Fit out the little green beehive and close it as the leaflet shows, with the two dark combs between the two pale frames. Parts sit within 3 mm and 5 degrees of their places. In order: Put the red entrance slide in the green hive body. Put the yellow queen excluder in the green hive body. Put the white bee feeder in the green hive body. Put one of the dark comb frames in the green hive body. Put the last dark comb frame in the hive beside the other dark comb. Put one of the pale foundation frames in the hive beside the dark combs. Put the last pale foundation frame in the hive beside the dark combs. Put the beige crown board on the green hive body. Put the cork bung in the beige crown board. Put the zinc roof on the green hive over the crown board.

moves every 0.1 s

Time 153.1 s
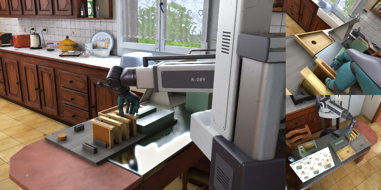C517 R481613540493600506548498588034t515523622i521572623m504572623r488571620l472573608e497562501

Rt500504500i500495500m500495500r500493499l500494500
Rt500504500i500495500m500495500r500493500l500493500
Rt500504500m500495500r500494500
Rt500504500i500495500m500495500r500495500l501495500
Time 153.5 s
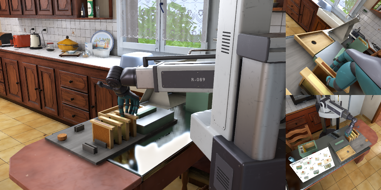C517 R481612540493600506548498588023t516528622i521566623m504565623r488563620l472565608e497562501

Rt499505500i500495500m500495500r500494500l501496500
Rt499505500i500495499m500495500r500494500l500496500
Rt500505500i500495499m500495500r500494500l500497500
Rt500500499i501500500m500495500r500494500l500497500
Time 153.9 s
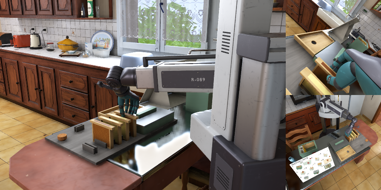C517 R481612540493600506548498588015t515531623i521563623m504560623r488556620l472560608e497562501

Rt500500499i500502500m500497500r500495500l500497500
Rt501510497i500498500m500499499r500501500l500499500
Rt502520493i499493498m500498498r500503500
Rt502526490i499489497m500496497
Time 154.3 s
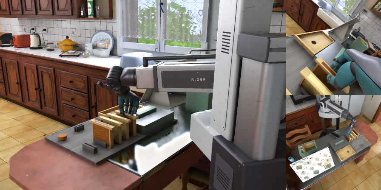C517 R481613540493600506548498588014t516533622i521564623m504560623r487557620l472559608e497562501

Rt501521492m500494497r500499499
Ri500488497m501492497r500496498l500499500
Rr501495498
hold
hold
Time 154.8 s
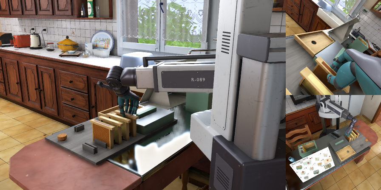C517 R481613540493600506548498588013t516534622i521563623m504560623r488557620l472558608e497562501

R501492502
R501484502
R501479501
R501478501
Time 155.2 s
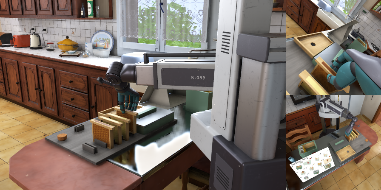C517 R481607540493600506548498588013t516534622i521563623m505560623r488557620l472558608e497557501

R501481501
R500486502
R500492502
hold
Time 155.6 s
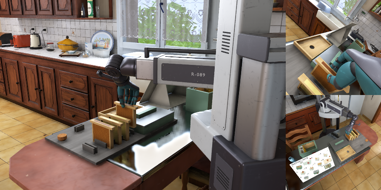C517 R481601540493600506548498588013t516534622i521563623m505560623r488557620l472558608e497552501

R501500501
hold
hold
Rt500519493
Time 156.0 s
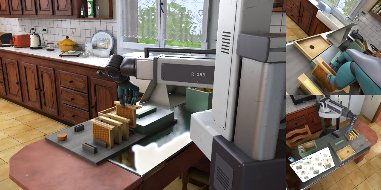C517 R481601540493600506548498588013t516534622i521563623m505560623r488557620l472558608e497552501

R503495503
R507486508
R515479517
R524476527500501500500
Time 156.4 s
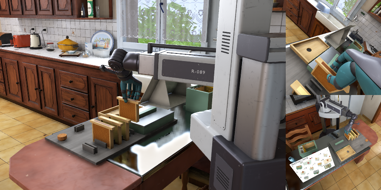C517 R485595544493600506548498588013t516533622i521563623m505560623r488556620l472558608e500548503

R530477534
R534479537500501500500
R536482537500501500500
R537484539
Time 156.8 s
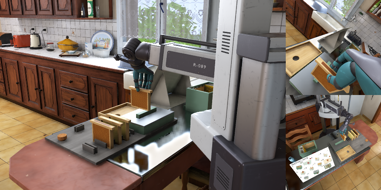C517 R497588557493600505549499587013t516533622i521563623m505560623r488556620l472558608e511541515

R538486539501501500500
R538487538
R539487538501502500500
R539488537
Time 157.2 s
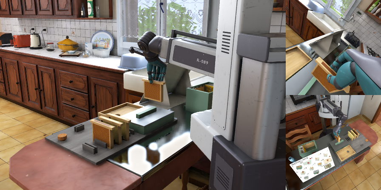C517 R515581574492600506551499586013t516533622i521563623m505560623r488556620l472558608e524537527

R541489537
R541490536501501499500
R541491536
R541492535
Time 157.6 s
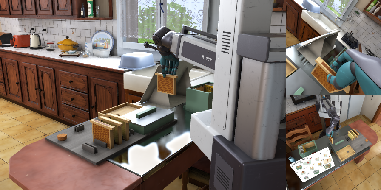C517 R532577589493600506552498586013t516533622i521563623m505560623r488556620l472558608e537534539

R542492535501501500500
R544493535
R544494534501502500500
R544495533
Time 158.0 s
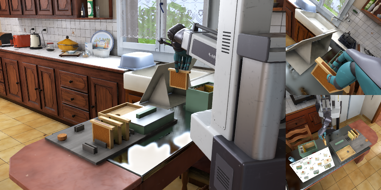C517 R550574603492599507553498585013t516533622i521563623m505560623r488556620l472558608e550531550

R544495533
R544496533
R545497532501501499500
R545499530501502499500t499519492
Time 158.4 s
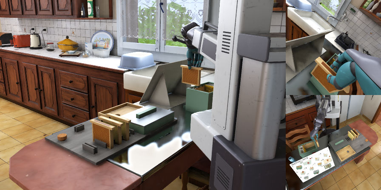C517 R568573616493599507554497584013t516533622i521563623m505560623r488556620l472558608e565530562

R546501530
R546503530500501500500
R544507528500501500500
R539511524501501500500
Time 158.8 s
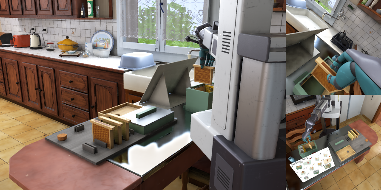C517 R587575627493599507555498583013t515533622i521563623m505560623r488556620l472558608e580530573

R530514518
R519517512
R509514506
R503507502
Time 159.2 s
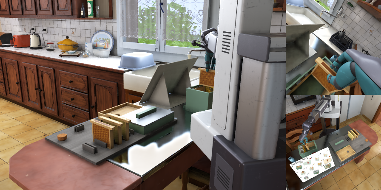C517 R595580631493599508555497583013t515533622i521563623m505560623r488556620l472558608e587535578

R501501501
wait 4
R499501500
hold
R500500500
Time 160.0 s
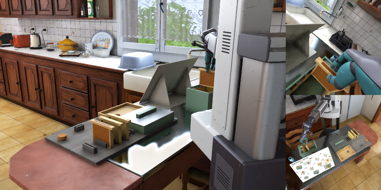C517 R594581631493599508556497583013t515533622i521563623m505560623r488556620l472558608e587536577

hold
hold
R501510500499502501500
R501520500
R501528501499502502500
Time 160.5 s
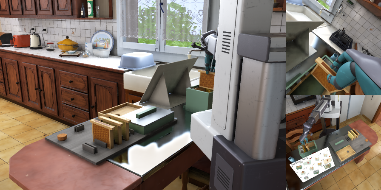C517 R594583631493599508557498582013t515533622i521563623m505560623r488556620l472558608e587539578

R501531501
R500532501501500501500
R500531500502500501500
R500526500
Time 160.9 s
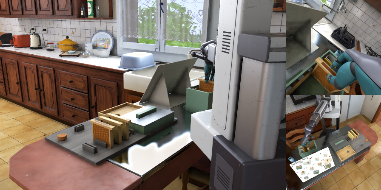C517 R594598631491599509558498582013t515533622i521563623m505560623r488556620l472558608e587550577

R501519500501500501500
R501512501
R501507500
R501503500
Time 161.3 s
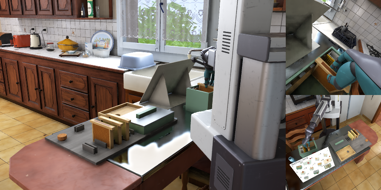C517 R595604631490599510558498582013t515533622i521563623m505560623r488556620l472558608e588555577

R501502499
R501503500499500500500
R501504500498500499500
R500504501498500498500
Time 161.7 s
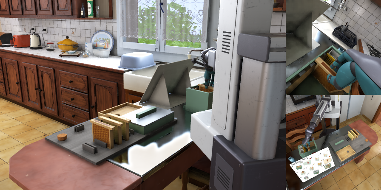C517 R595605631490599508558499582013t515533622i521563623m505560623r488556620l472558608e588556577

R499504502
R499504502499500499500t500518493m500492496
R500504501
hold
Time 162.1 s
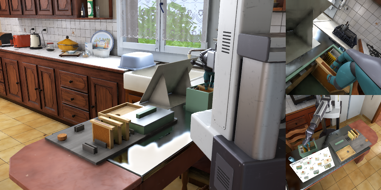C517 R595607631492599507558499582013t515533622i521562623m504559623r488556620l472558608e587557578

hold
hold
Rt496493499i500504500m500504499r501504500l501504500
Rt496490499m501504500
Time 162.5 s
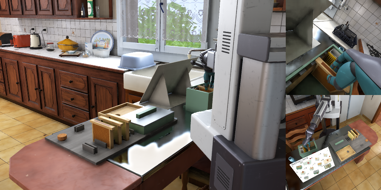C517 R595607631492599507558499582017t514531622i521564623m504561622r488558619l473560608e587557578

Rt496490499m501504500
Ri500504500m500505500r500504500l500505500
Rt499502500i500501500m499503500r499504500l500506500
Rt500505500i500499500l499506500
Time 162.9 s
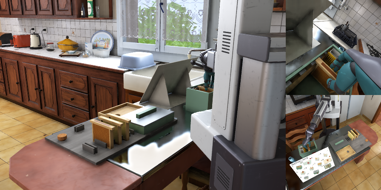C517 R595607631492599507558499582027t511524621i521567623m504566622r488563620l473566608e587557578

Rt500506501i500497500m500500501r499504500
Rr499504500
Ri500499500l500501500
Rt500501500i500501500r500501500
hold
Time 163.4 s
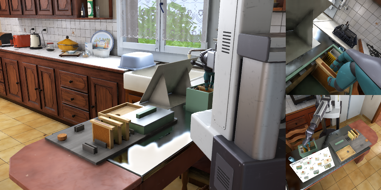C517 R595607631492599507558499582022t511529622i521565623m504566623r487567620l472569608e587557578

hold
R500495501
R500489501i500499500
R500484500
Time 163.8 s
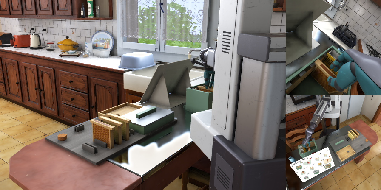C517 R594604631492599507558499582021t511529622i521566623m504566623r488567620l472569608e587555578

R501482500
R501482501i500501500
R500486501
R500492501
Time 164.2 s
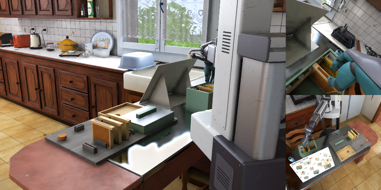C517 R594597631492599507558499582022t511529622i521566623m504566623r488567620l472569608e587550578

Ri499500500
Ri500499500
Ri500499500
R499500500501500500500t504498500i500502500m500502500r500502500l500502500
R490495500503500501500t504494500i500506500m500506500r500505500l500505500
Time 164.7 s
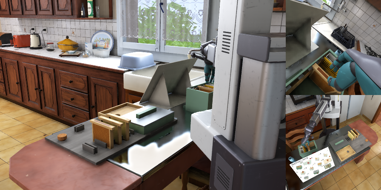C517 R594597631492599507558499582022t512529622i521566623m504566623r488567620l472569608e587549578

R479490500506500502500t503492500i500509500m500509500r500508500l501505500
R466487497508499503500t501493500l501504500
R456487494510499504500l500504500
R450488491510498505500
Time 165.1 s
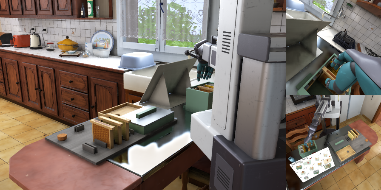C517 R581592630488598518557492582038t515521622i521574623m504574623r488575620l473575608e578547572

R448489489510498506500
R449490487509498507500
R449491485507498507500
R450493483506498507500
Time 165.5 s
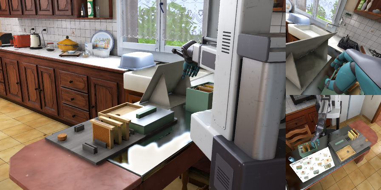C517 R559587625480593530556486582039t515521622i521575623m504575623r488575620l472577607e564547562

R450494481505497507500
R451495480504497507500
R451496478503497506500
R452497477502497506500
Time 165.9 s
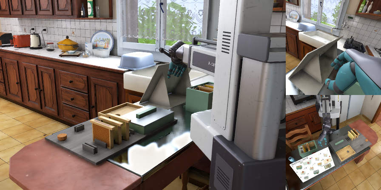C517 R538585617471589535555485583039t515521622i521575623m504575623r488575620l472577607e551548552

R453498475501497506500
R454500473500497506500
R455501472499496506500
R457502471498496505500
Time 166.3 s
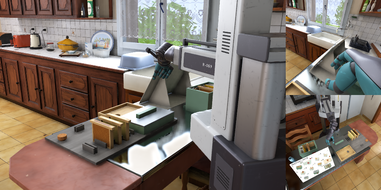C517 R518584605462586535552488585039t515521622i521575623m504575623r488575620l472577607e539548542

R458503470498497505500
R458504468497497504500
R459505466496497503500
R460506465495497503500
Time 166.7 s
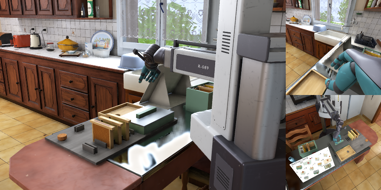C517 R499586591457585531549494587039t515521622i521575623m504575623r488575620l472577607e527548532

R462507465495497502500
R464507464495497501500
R466508462494497500500
R467509460494498499500
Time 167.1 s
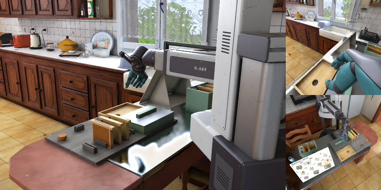C517 R483589575454586523546501589039t515521622i521575623m504575623r488575620l472577607e516549522

R468510459494498498500
R469511458493498497500
R471512457493498496500
R473512455493499494500
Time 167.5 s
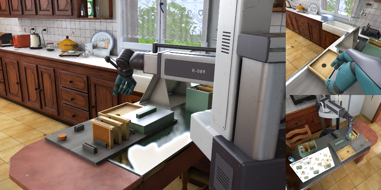C517 R470594557457589515545506589039t515521622i521575623m504575623r488575620l472577607e504550511

R476512454493499493500
R479511453493500491500
R482511453494500489500
R484511452495500487500
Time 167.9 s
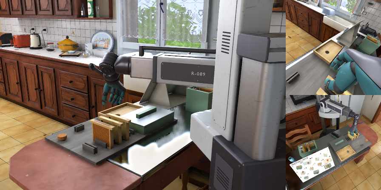C517 R461599537469595508546508589039t515521622i521575623m504575623r488575620l472577607e490551498

R487511451495500486500
R491509453496501485500
R495508460497501485500
R498507471498501488500
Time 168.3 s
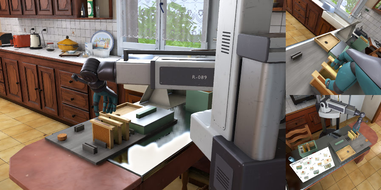C517 R457603517489599504548502588039t515521622i521575623m504575623r488575620l472577607e477553484

R500506482499500491500
R502504492499500495500
hold
R501500501
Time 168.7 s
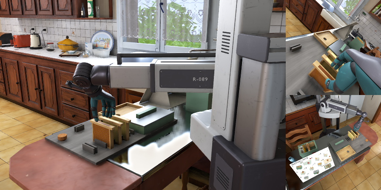C517 R457605512497600503548499588039t515521622i521575623m504575623r488575620l472577607e473555480

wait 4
R501499502
hold
hold
hold
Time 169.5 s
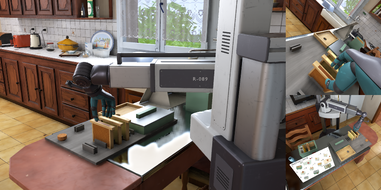C517 R457605512497600503548499588039t515521622i521575623m504575623r488575620l472577607e473555480

R502508502
R502516502
R502518502
R501514501
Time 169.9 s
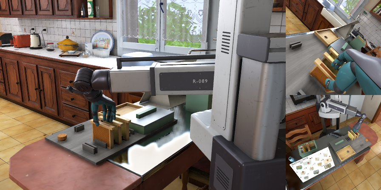C517 R458611512497600503548499588039t515521622i521575623m504575623r488575620l472577607e474559480

R501508501
R500503501
hold
hold
Rt500503500m500498500r500498500l500498500
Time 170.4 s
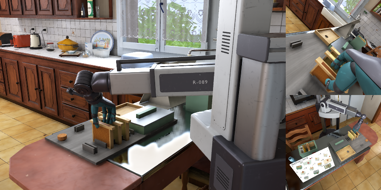C517 R457612512497600503548499588039t515521622i521575623m504575623r488575620l472577607e474561480

Rt500506500i500497500m500495500r500495500l500495500
Rr500495500
Rt500505500i500497500m500495500r500495500l500494500
Rt500504500i500497500m500495500r500495500l500493500
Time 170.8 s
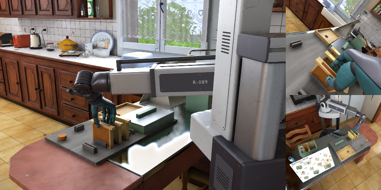C517 R457612512497600503548499588029t515527622i521572623m504569623r488569620l472570607e474561480

Rt500504500m500495500r500495500l500493500
Rt500504500i500497500m500495500r500495500l500494500
Rt500504500m500495500r500495500l500496500
Rt500504500i500497500m500495500r500495500l500496500
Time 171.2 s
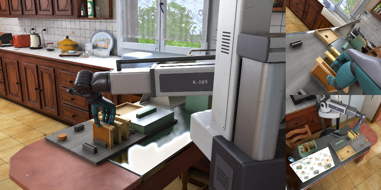C517 R457612512497600503548499588020t515531622i521569623m504563623r488563620l472563608e474561480

Rt500504500i500497500m500495500r500495500
Rt500504500m500495500r500495500l500497500
Rt500499500i500497501m500500499r500495500l500497500
Ri500497500r500495500
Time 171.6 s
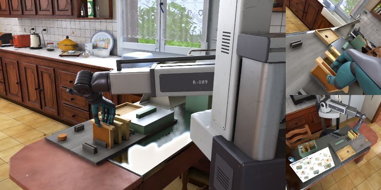C517 R457612512497600503548499588017t515531623i521565623m504561623r488557620l472559608e474561480

Ri500496500l500497500
Ri500495499r500500499l500497500
Rl500497500
Rt500504499i500501500m500501500r500502500l500499500
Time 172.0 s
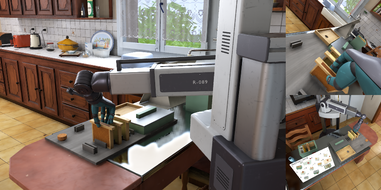C517 R457612512497600503548499588017t516530623i521562623m504561622r487556619l472556607e474561480

Rt500512497i500498500m500499500r500501500l501503500
Rt501519494i499493499m500496499r500499500
Rt502522491i499487496m500495498
Rt502519492i499486496m500494498r501496498
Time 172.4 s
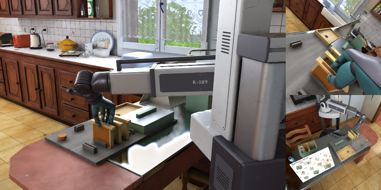C517 R457612512497600503548499588013t516534622i521563623m504561622r487558620l473559608e474561480

Rt502520492i500485496m500494498r501495498
Rl500499500
Rt501520492r500497499
hold
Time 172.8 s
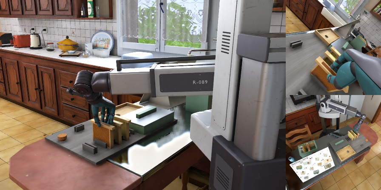C517 R457612512497600503548499588013t516534622i522563623m504560622r488557619l473558608e474561480

R501498501
R501492501
R501484501
R501479501
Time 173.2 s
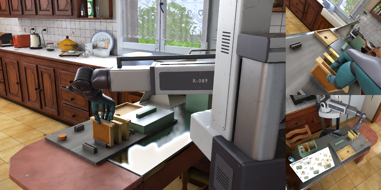C517 R458608512497600503548499588013t516534622i522563623m504560622r487557619l473558608e474558480

R501478502
R501481502
R501486501
R500493501
